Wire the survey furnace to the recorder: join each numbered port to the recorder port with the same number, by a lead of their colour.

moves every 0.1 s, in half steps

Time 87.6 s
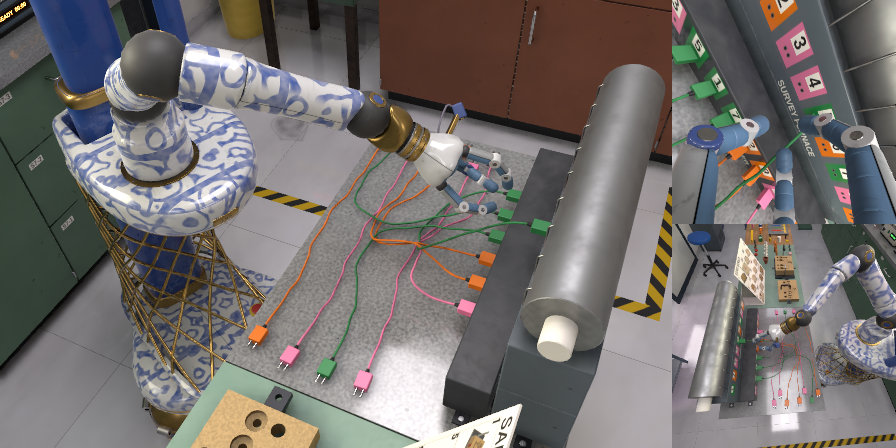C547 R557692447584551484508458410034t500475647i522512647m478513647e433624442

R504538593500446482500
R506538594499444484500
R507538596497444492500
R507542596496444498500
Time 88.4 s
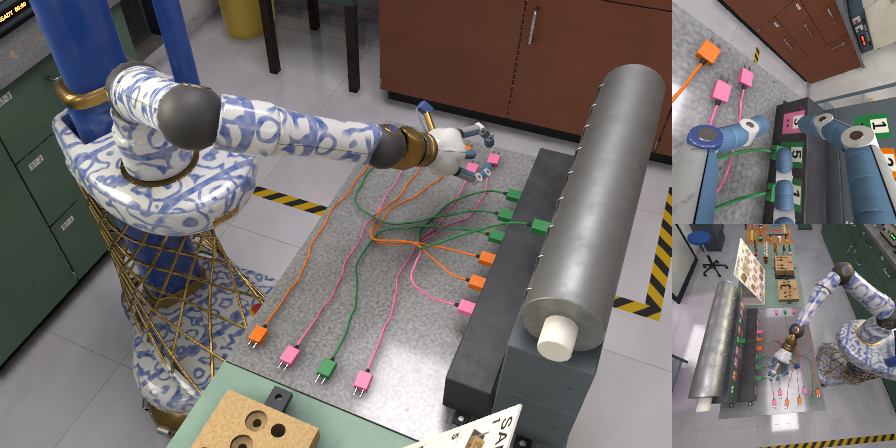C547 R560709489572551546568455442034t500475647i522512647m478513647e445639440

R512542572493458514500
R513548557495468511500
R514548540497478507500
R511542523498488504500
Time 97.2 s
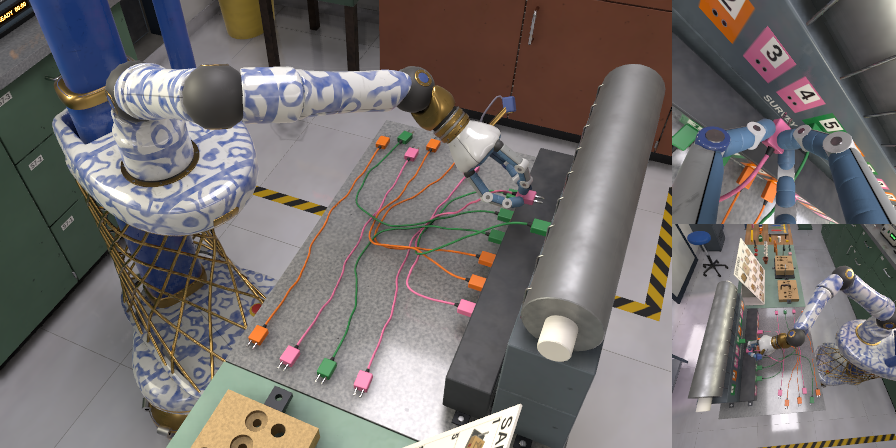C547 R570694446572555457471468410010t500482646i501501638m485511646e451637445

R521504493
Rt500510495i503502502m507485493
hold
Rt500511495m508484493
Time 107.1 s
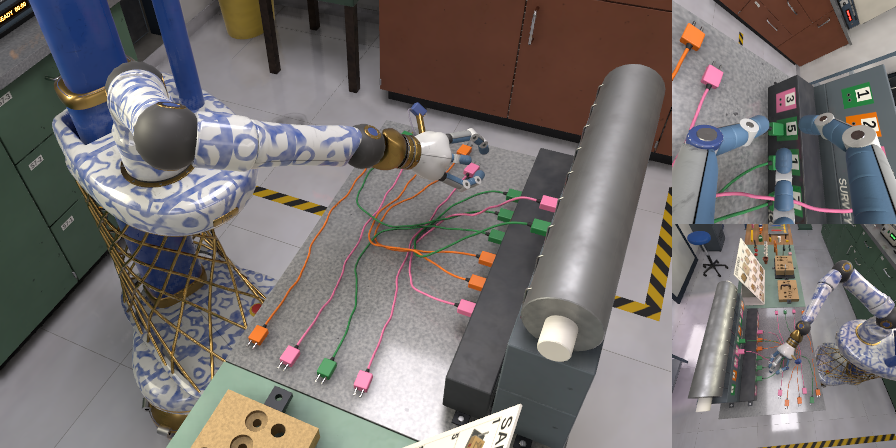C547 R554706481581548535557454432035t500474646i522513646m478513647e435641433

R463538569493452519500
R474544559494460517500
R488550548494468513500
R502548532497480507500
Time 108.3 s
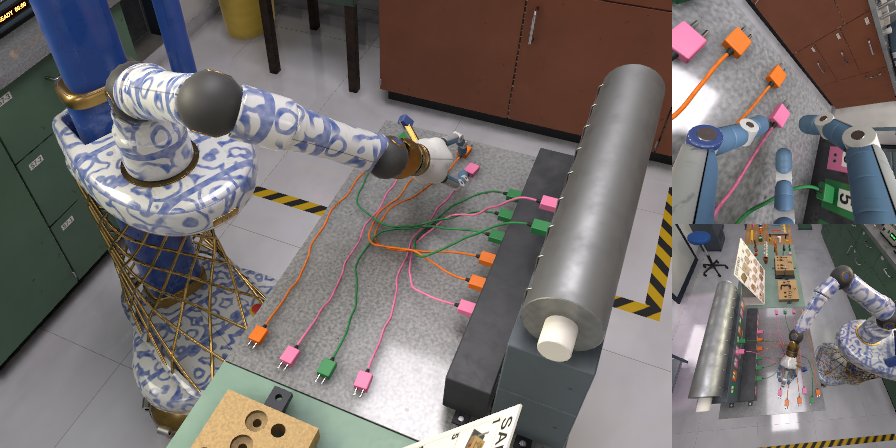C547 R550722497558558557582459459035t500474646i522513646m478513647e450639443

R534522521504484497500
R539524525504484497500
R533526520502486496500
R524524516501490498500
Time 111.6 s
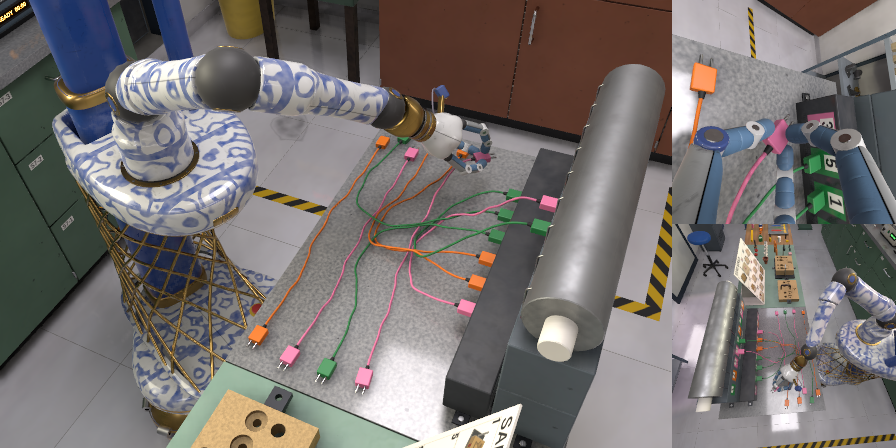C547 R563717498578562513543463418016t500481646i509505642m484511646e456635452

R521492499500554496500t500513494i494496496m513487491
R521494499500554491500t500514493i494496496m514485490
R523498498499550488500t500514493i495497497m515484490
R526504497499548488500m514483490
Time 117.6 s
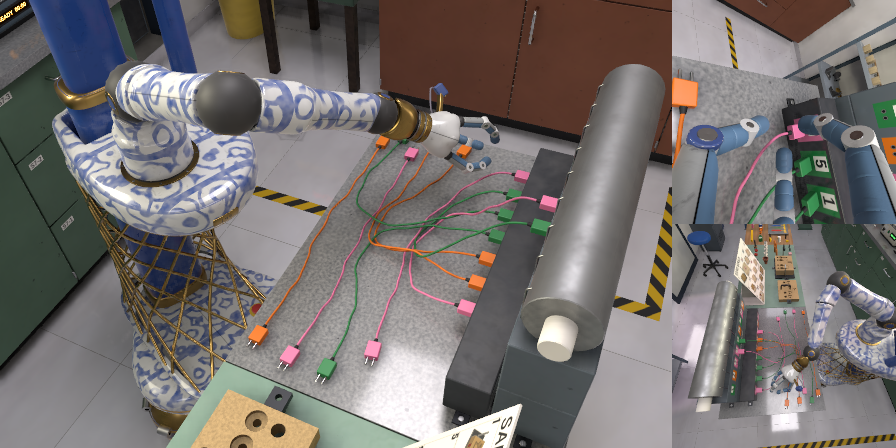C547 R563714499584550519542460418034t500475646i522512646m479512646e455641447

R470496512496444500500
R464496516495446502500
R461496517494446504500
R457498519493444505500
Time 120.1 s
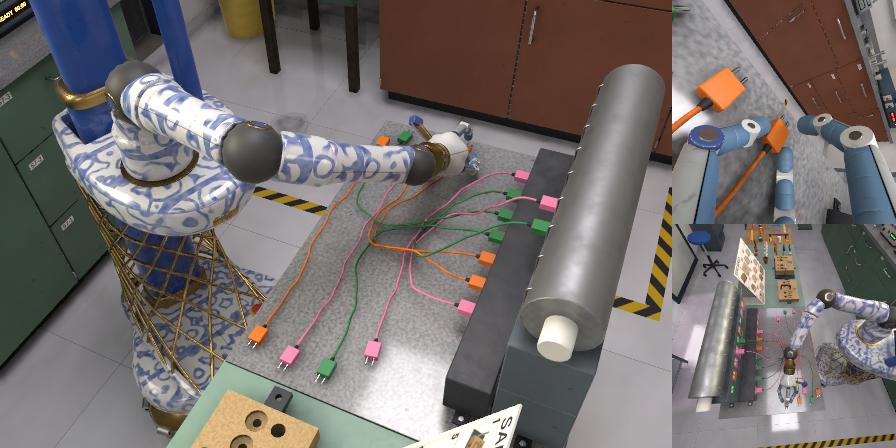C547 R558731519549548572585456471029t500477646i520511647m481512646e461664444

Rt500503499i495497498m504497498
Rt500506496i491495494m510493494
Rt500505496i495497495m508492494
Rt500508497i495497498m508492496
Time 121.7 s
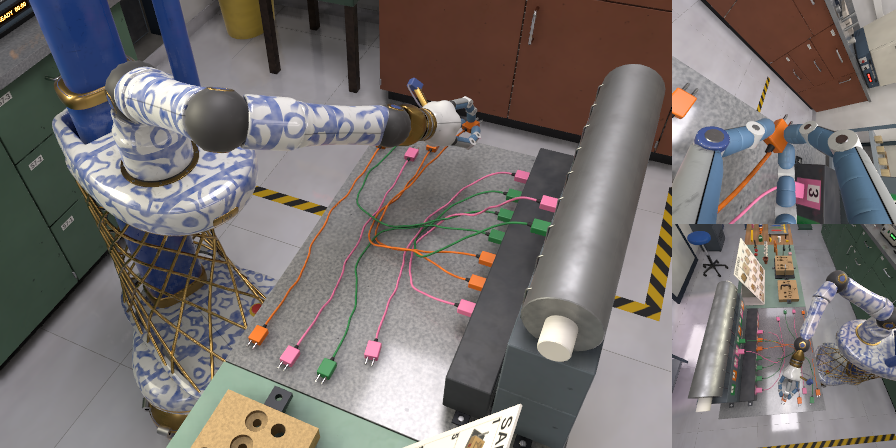C547 R558707510570546554571456445015t500481646i508504642m485511646e450643441

R546460438508554493500t500508497i499499499m506489495
R549468435506556492500t500510496i497498498m509488494e501506498
R546472438505556494500t500512495i495497497m511487492e510502507
R538474439505556498500t500514494i494497497m513485491e517490519
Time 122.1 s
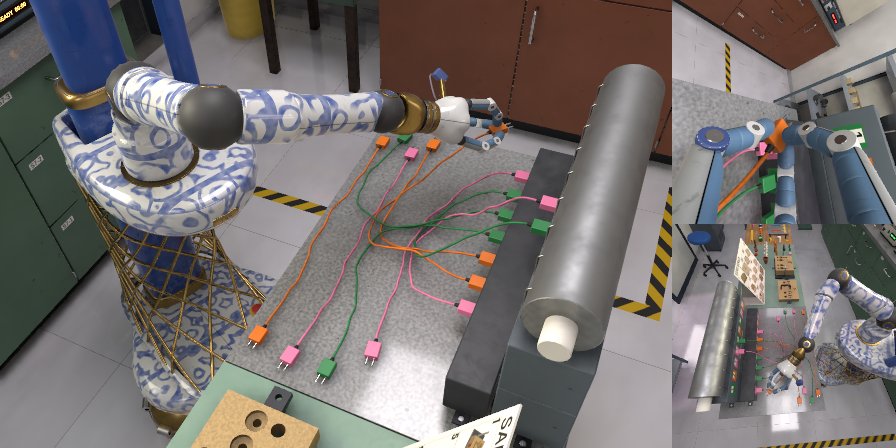C547 R568699496588540525542457420013t500481646i505503641m485511646e449643441

R535474441504556502500t500515493i494497496m515484489e523472535
R526474446502556505500t500516492i494497496m516482488e528460549
R522474449502556510500e530458557
R522476450501554512500i497498498e533466560
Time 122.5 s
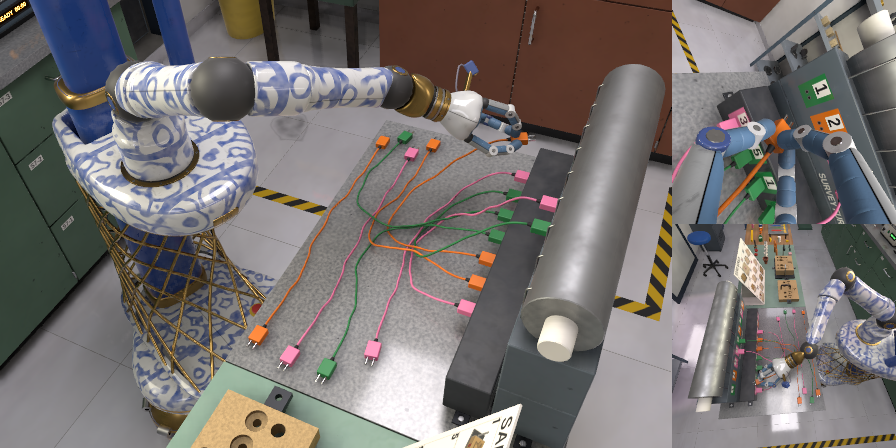C547 R574694483590543490509460409009t500482646i501501638m486512646e454635450

R526480455501552512500e539484558
R534494461503542508500e545506550
R542506469502530505500e544522541
R540512477499518502500m515481488e537528529
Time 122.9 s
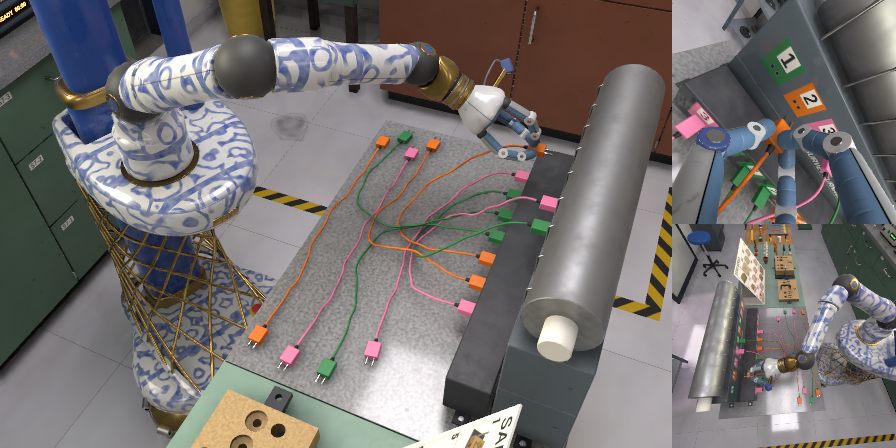C547 R580692474580549465484462409009t500482646i501501638m486512646e462635460

R533510487500510500500
R520504492
Rt500511495i503502502m508483492
hold
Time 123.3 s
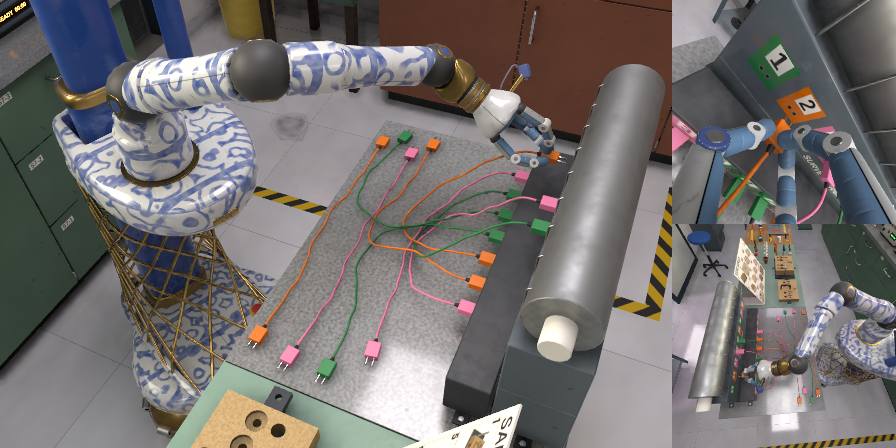C547 R585694471578549462480462410009t500481646i501501638m486511646e466639462

hold
Rm507485493
R500500500500498500500t501508497i504502503m504489496
R506500496502494501500m505489496
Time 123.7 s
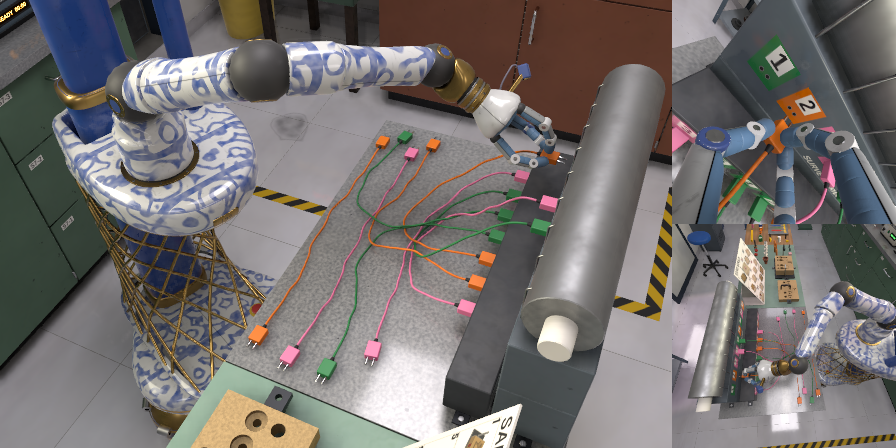C547 R585694472578549462480462410013t500481646i504503641m483510646e466639462

R512500494504492502500
R514500494
R512502494
R512500494501498498500
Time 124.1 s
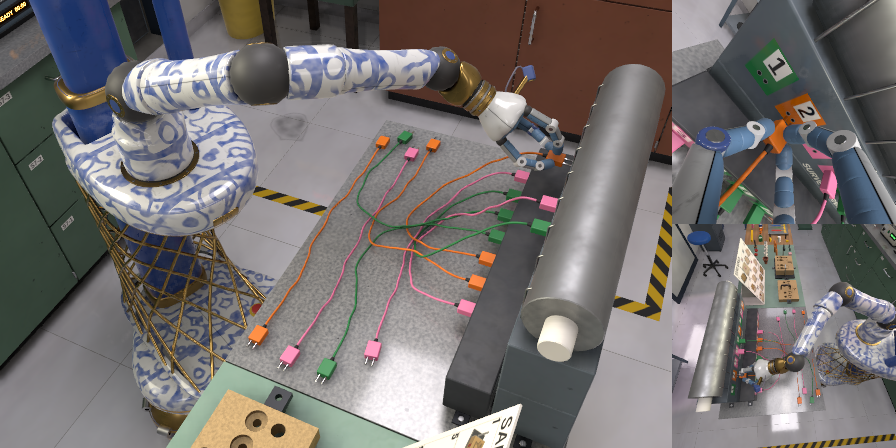C547 R588694470579551466484463408016t500481646i507504643m483510647e466640461

R512500494
R510500494
R509500495i500500499m508490495
R510500494t500509496i498499498m510489494
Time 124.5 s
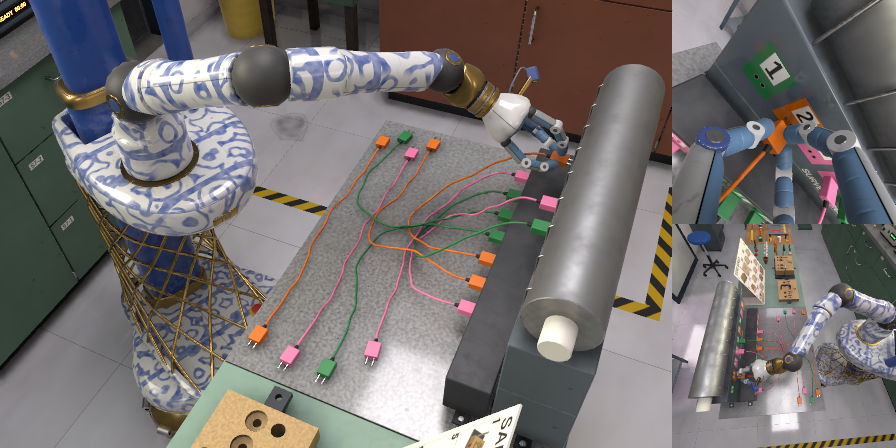C547 R589694470580550467484464408015t500480646i507504642m483510646e467641462

R510500494t500512495i496498497m512488493
Rt500514493i494497496m514487491
Rt500516492i494496496m515485490
Rt500517491i494496496m516484489
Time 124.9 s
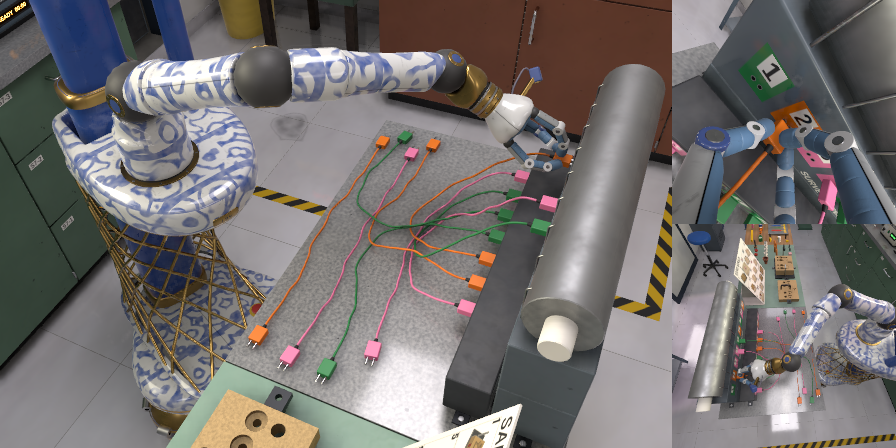C547 R590694469580550466484464408010t500481646i502501638m485511645e467642462

Rm516483489
R504500497
R505500494
R509500491
R513502491
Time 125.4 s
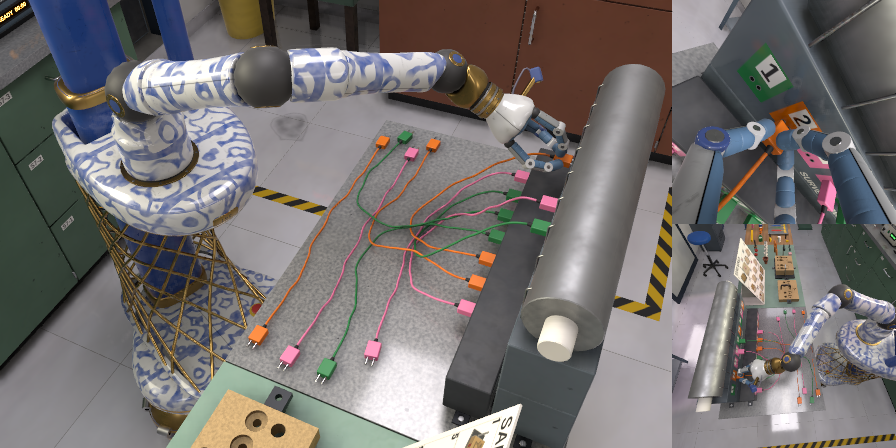C547 R591694469580550467484464408009t500481646i500500637m485511645e467642462

R513502491
R516502490
R516502490
R516502490t500516493m520487489
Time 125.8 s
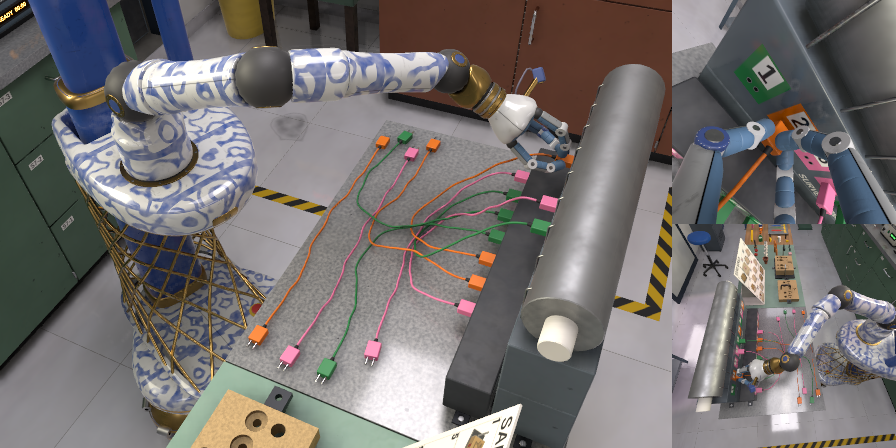C547 R592694468580551466484464408009t500481646i500500637m485510645e468643463

R512502493
hold
hold
R506502496t500510495i499499499m513491493
R502502496t500502499i499500500m503498499
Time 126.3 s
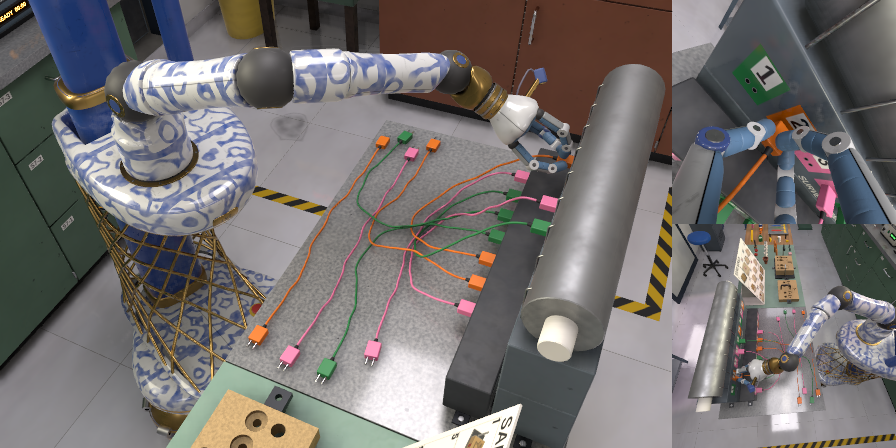C547 R592694468580550466484464408009t500481646i500500637m485511645e468643463

R501500498t500499500i501500500m499500500
R501500498t500499500i501501500m498500500
Rt500498500i502501500m498500500
R497502501t500498500i503502501m498501500
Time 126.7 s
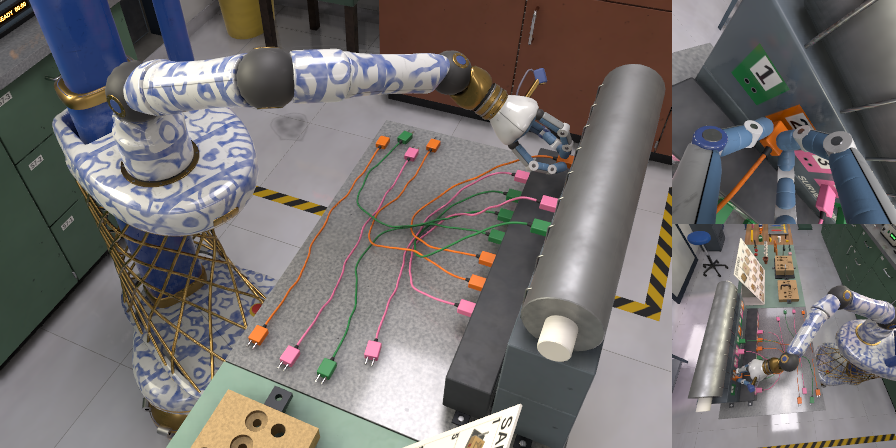C547 R592694468580550466484464408013t500479646i501500637m483512646e468642462

R495502502t500497500i504502501m497502500
R492498503m497501500
R480494508i510506504m498500500
R464486516500504500500i513508506m498499500
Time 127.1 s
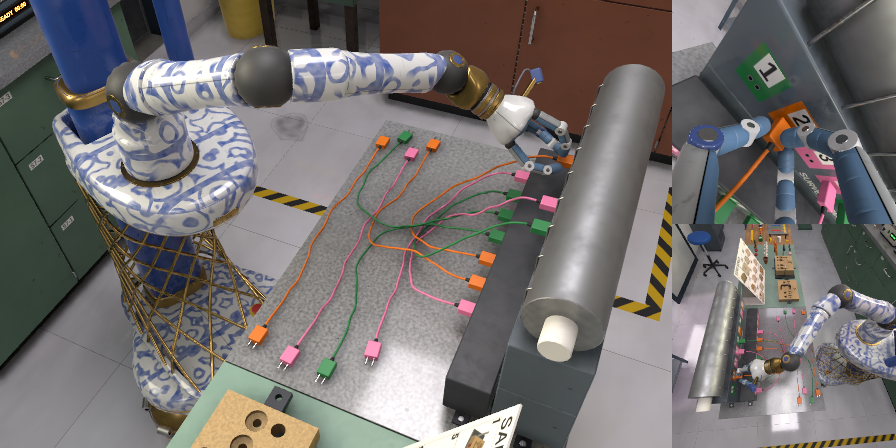C547 R590694469580550466484464408020t500476646i506503639m480513646e467641462

R441470521499514502500t500499501i514508507m498499501e477460498
R422462516499524502500i510506505
R408484480497538501500i506504503
R402514442496550500500i504502502
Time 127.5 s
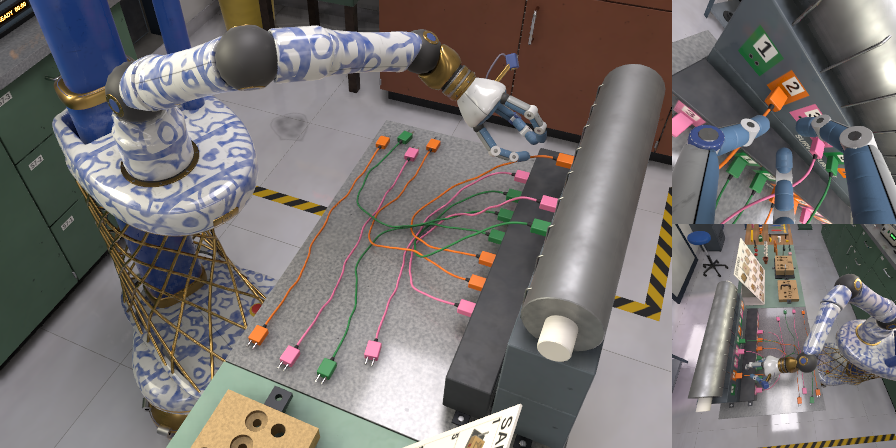C547 R574689470573550454470463412033t500475647i520511646m478513647e461632462

R402532422496554500500i502501501e489490495
R403538416496556498500e493502488
R402538413498556499500e495506487
R402540413499556502500e496510485
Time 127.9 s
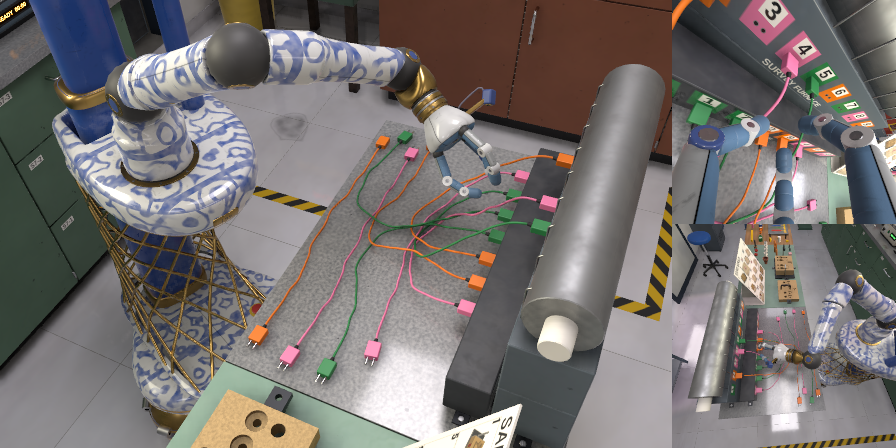C547 R553696452551548429439462431034t500475647i521512647m478512647e459630459

R402538413502556505500e495512482
R403538411504556506500e493516477
R403538411506556505500e489518472
R403538411510556507500e485520466
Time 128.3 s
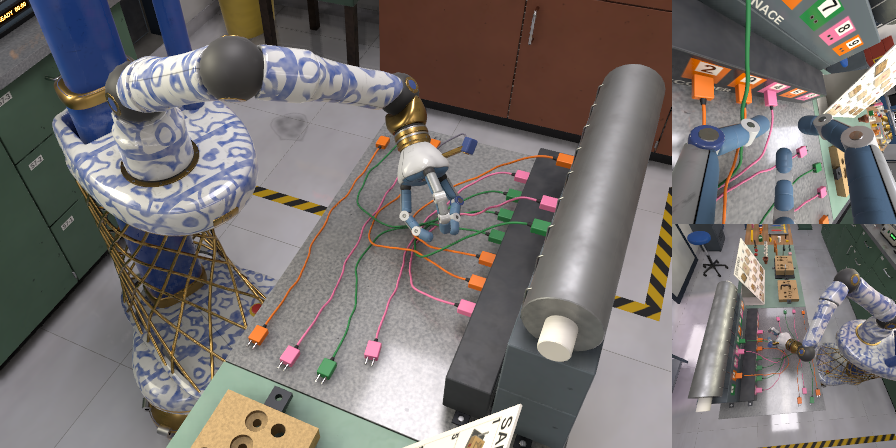C547 R532704434519551416418462458034t500475647i521512647m478512647e456633454

R405538412512554508500e482520465
R408540414513554506500e481524462
R426544427509544504500e487532467
R449548444506534505500
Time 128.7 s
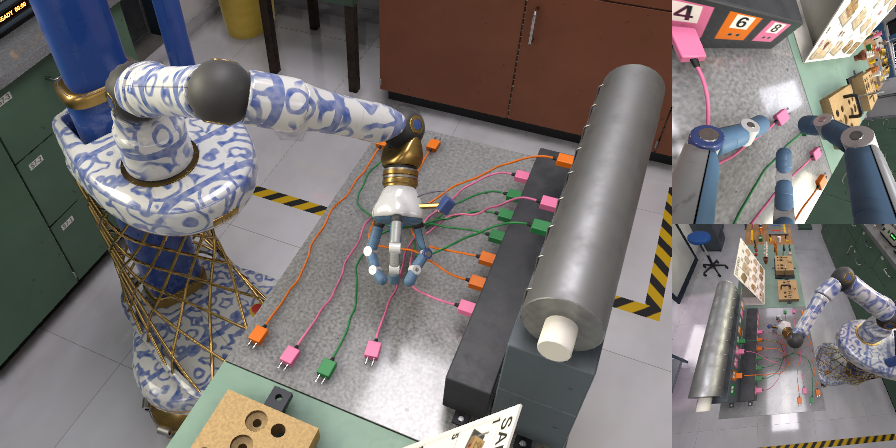C547 R513713417487558419409461486034t500475647i521512647m478512647e452638446

R472550462503522504500
R487542476502512501500
R496524489500506500500
hold
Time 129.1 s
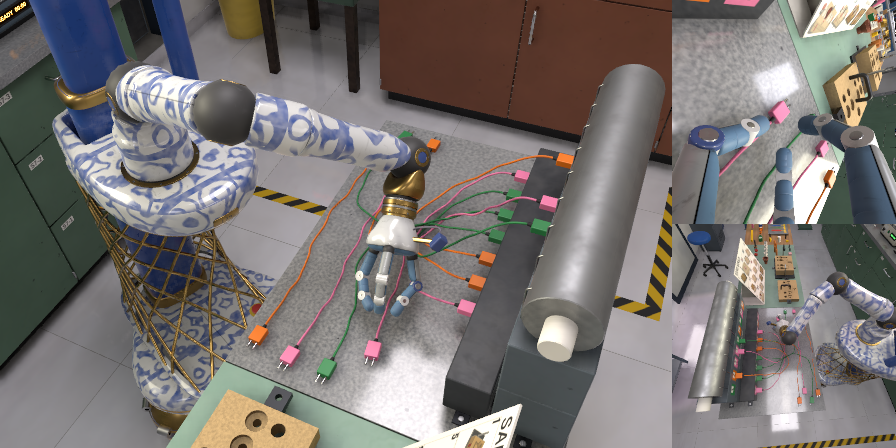C547 R508721411477559422409459496034t500475647i521512647m478512647e454644444

hold
R500500500
R499502497
R494512480493500501500
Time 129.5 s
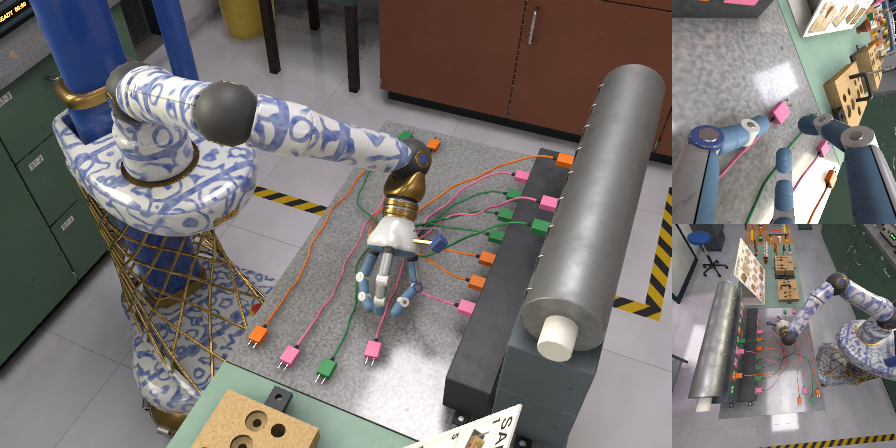C547 R508722411477559422409459496034t500475647i521512647m478512647e454644444

R488522461487500505500
R484530455484502506500
R485532457485502504500
R489530468
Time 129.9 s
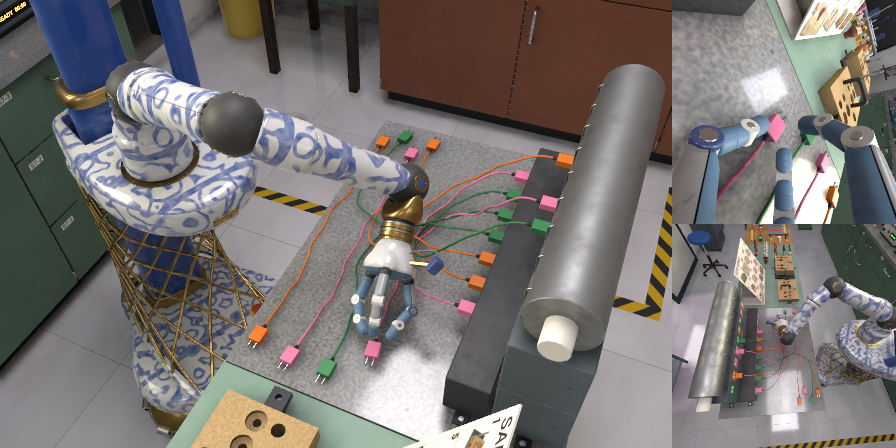C547 R505727402474550417410456502034t500475647i521512647m478512647e456650443

R492528480
R495516491
hold
Rm499500500
Rt500503500i498499500m502498500
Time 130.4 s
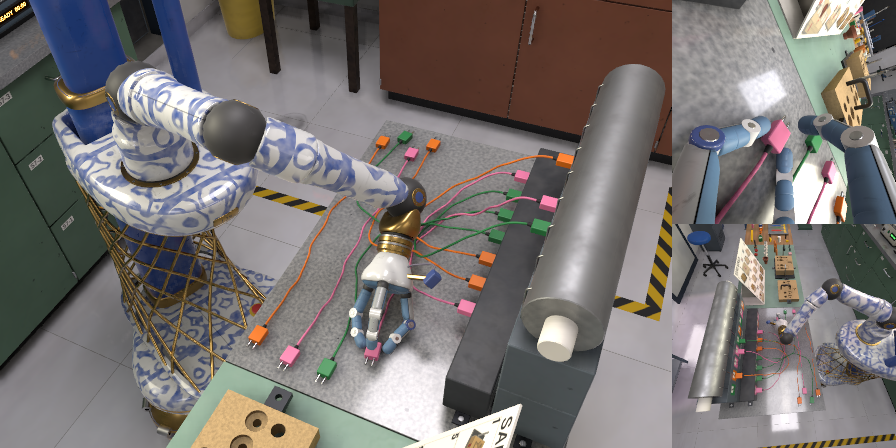C547 R505731399475549416410457502033t500476647i521512647m479513647e456652443

Rt500508500i493496500m507495500
Rt500504500i497498500m503498500
Rt500507497i491495496m509494496
R500500500t500511494i486492492m515490491
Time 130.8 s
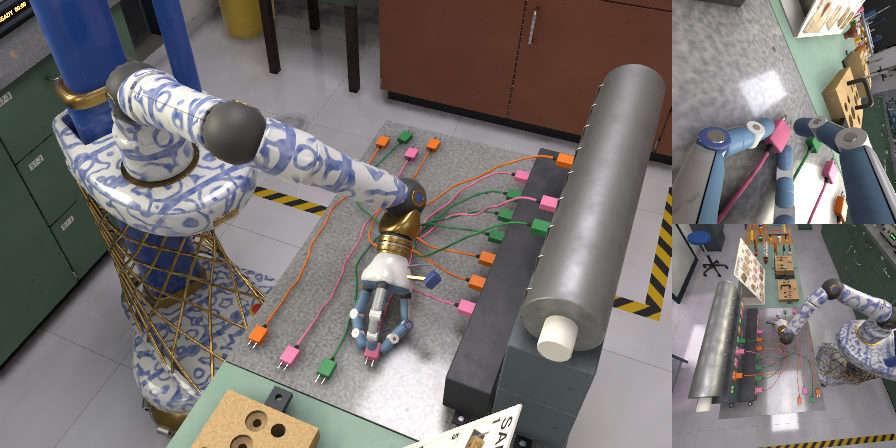C547 R504731399474549417410456502023t500481647i516509646m482511647e456652443

Rt500506497i493496496m509493495
Rm506492496
Ri502501501m504491497
Rm503491497
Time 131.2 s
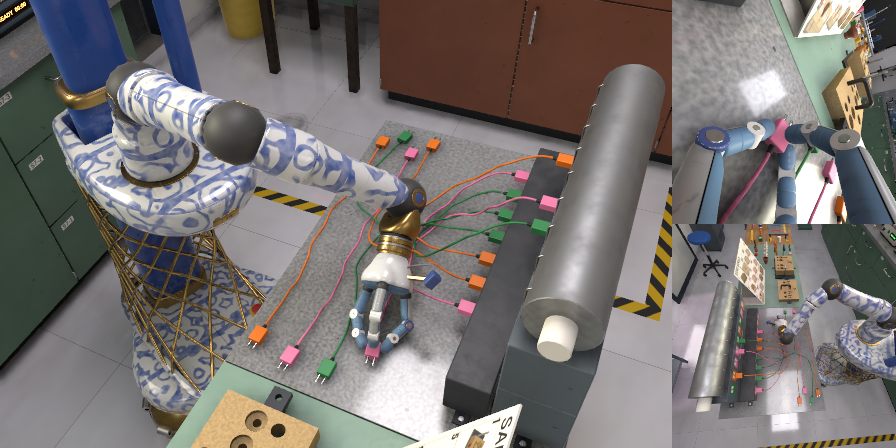C547 R504731399474549417410456502016t500481646i509505642m485512645e456652443

hold
hold
R497476505500498500500
R493454514500494500500e481462498
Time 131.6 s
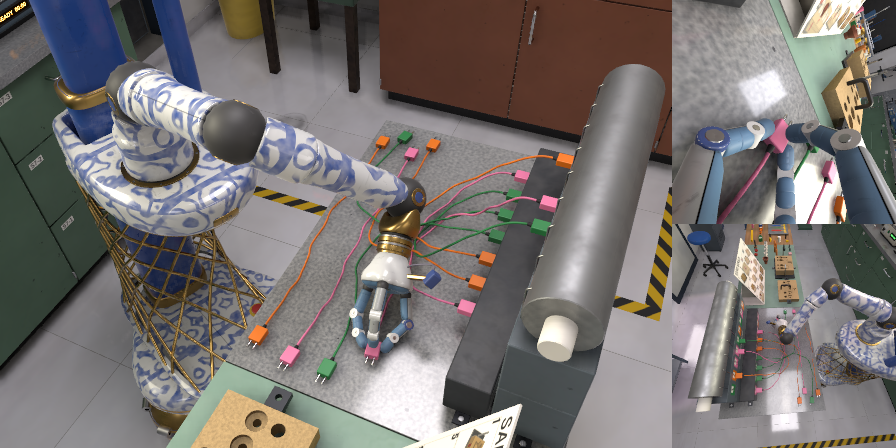C547 R504730400475549416410456502017t500481646i509505642m484511646e455651443

R470436539500478500500e455428492
R454432564501462498500t500507497i499500500m506491496e432402494
R467434588501452498500t500509496i497498499m508490495
R498444606503448499500t500511495i495497498m510488494
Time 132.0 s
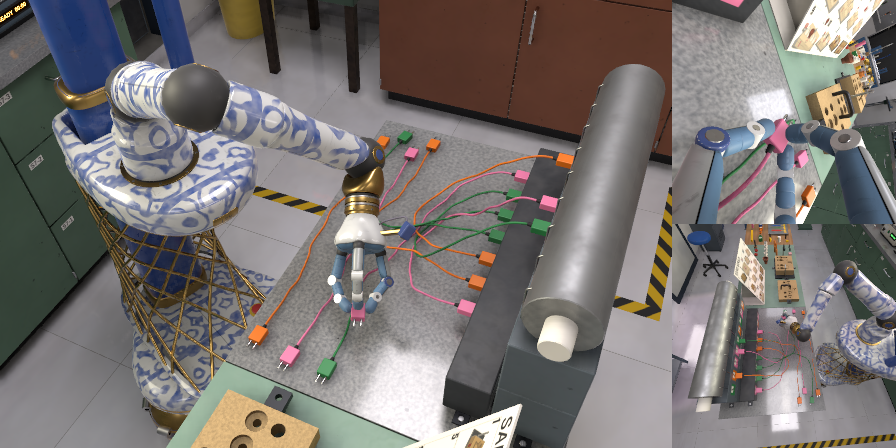C547 R499716412497549413412458480016t500481646i508505642m484511646e444633443

R529452616503448499500t500512494i494496496m512487492
R548456616501448498500t500514494i494496496m514486491e494454535
R570458609501450498500t500515493i494497496m515484490e503468530
R585460596503452499500e505476527
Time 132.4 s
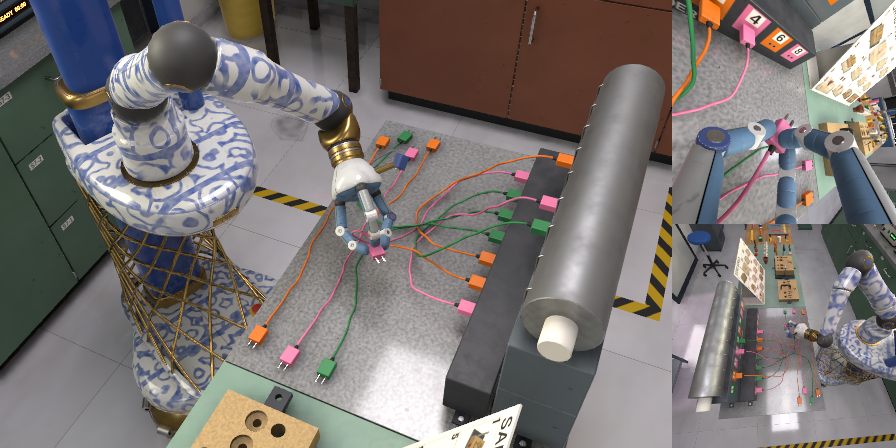C547 R509706436530549418425459448010t500482645i502501638m486512645e442622450

R598462583503452499500i498499499m513482490e509486522
R609462572502454496500e513494515
R618464559502458496500e517504510
R625468549503458499500e523514507
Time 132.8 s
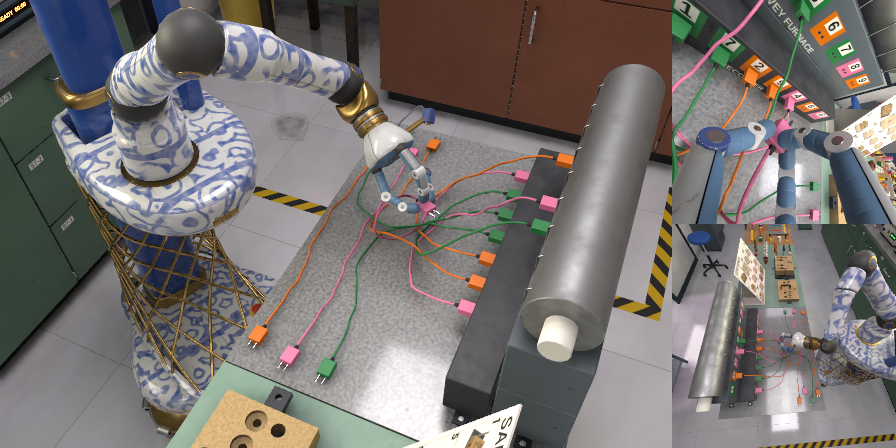C547 R532699451554550432445460427010t500482645i502501638m486512645e445621454

R630468543503460499500e527520504
R630470538502462496500m513481490e531526504
R628472535502462496500e533532505
R618478526502464496500e532536502
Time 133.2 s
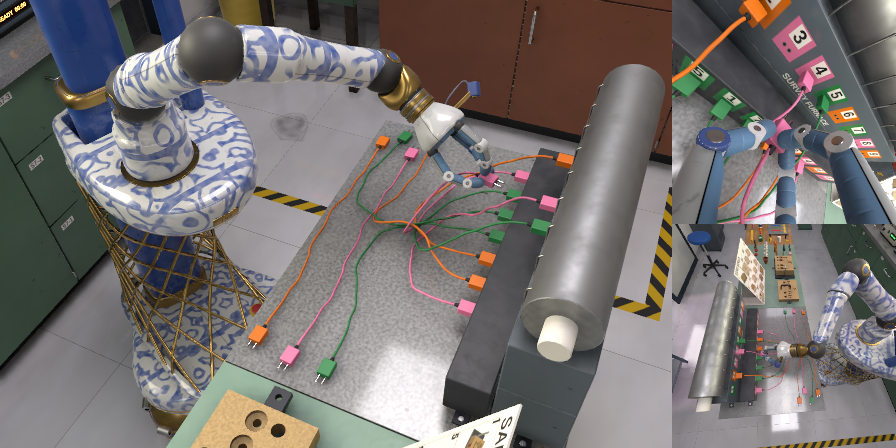C547 R559693460570550449466461414010t500482645i502501638m485512645e452626455

R599492510502470496500i498499498m512480489
R577508493502476496500
R554514484501484498500
R536510484501492498500
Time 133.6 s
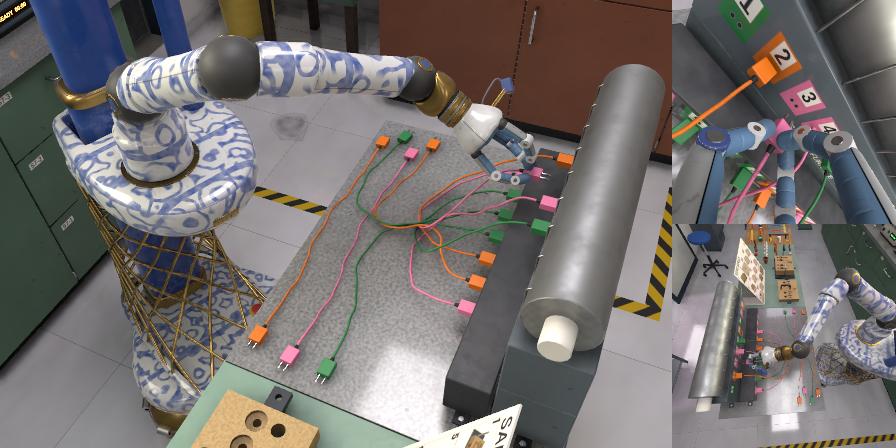C547 R576693460578550462480462410009t500482646i501500637m485511645e457633455

R520504490i499500500
Rt500513493i502502502m509482491
Rt500510495i505504504m506484493
R500500500498498499500t500511495i505503503m506485494
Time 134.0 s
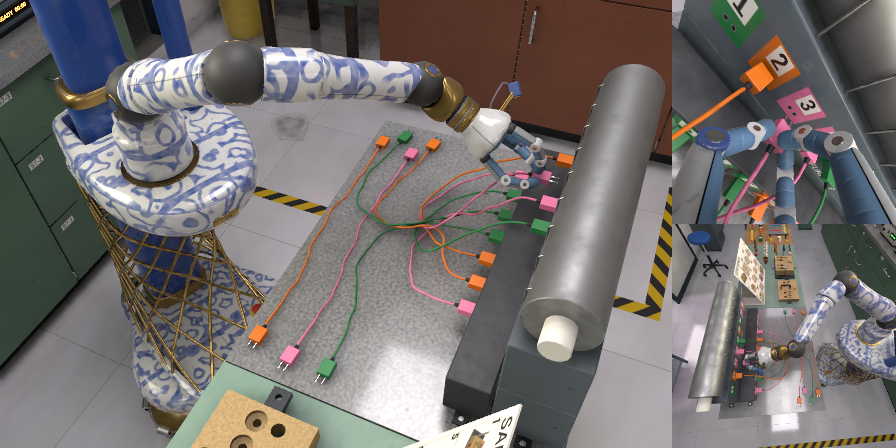C547 R578694459578550463481463409011t500482646i502502638m483510646e458634455

Rt500506497i508504504m504491496
R500500500500500500500
Ri504502502m507492496
Rt500506498
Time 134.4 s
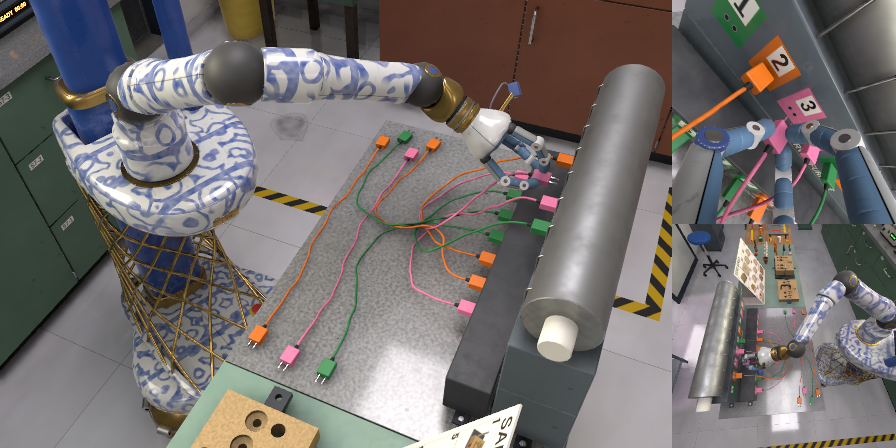C547 R579694459579549463481462409018t500481645i509505642m481510646e458635455

R503500499496498503500
R505498498490496506500
R507498499488496507500
R509498500489496508500
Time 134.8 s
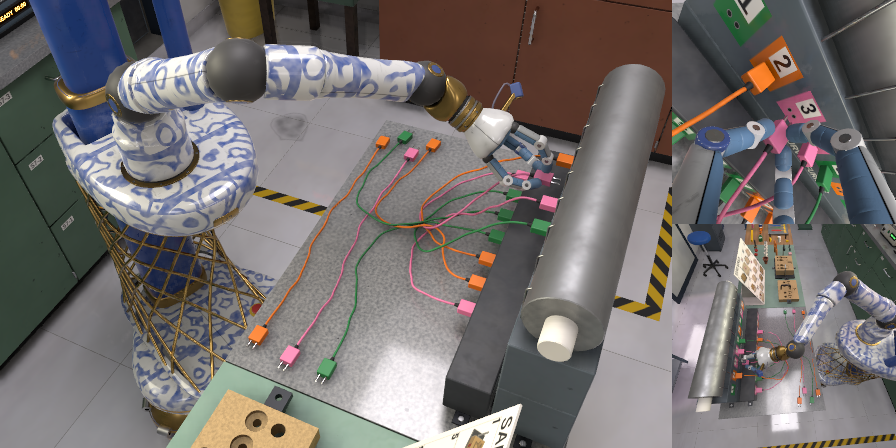C547 R580694458578550462485457411018t500481646i510506642m481510646e459634456

R511500496
R513498495
R512500494
R512500494
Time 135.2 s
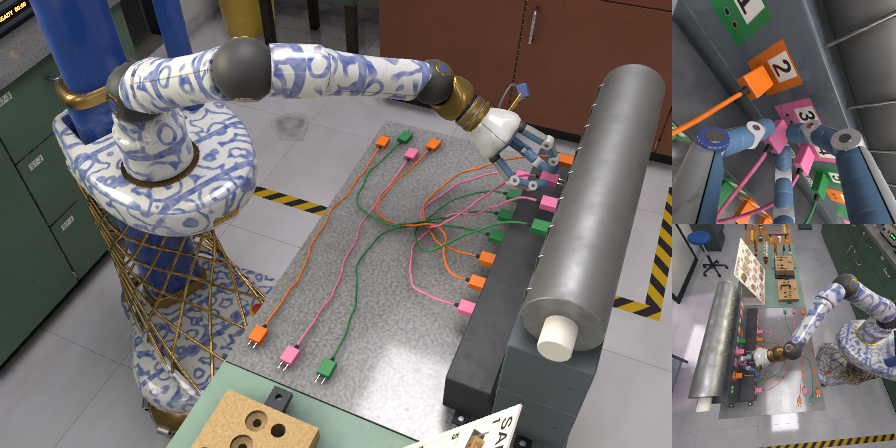C547 R582694457577551462487454412018t500481646i510506642m481510646e461635458

R512500494
R512500493
R512500493498500499500t500507497i499499500m509492496
R515502492t500509496i497498498m511492494
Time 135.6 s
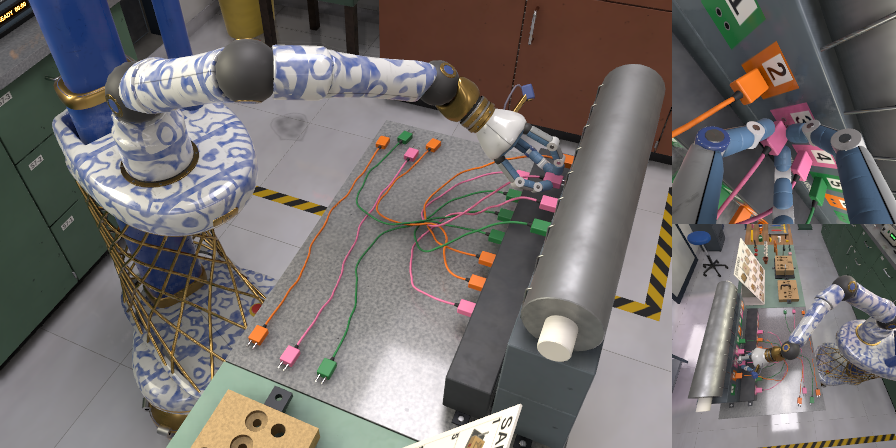C547 R584694456577551462487454412018t500481646i510505642m481509646e462636458

R514502494t500510495i495497497m514491493
R512500493t500512495i494497497m516489492
R512500493t500512494i494496496m517488490
R512500493t500514493i494496496m519486489
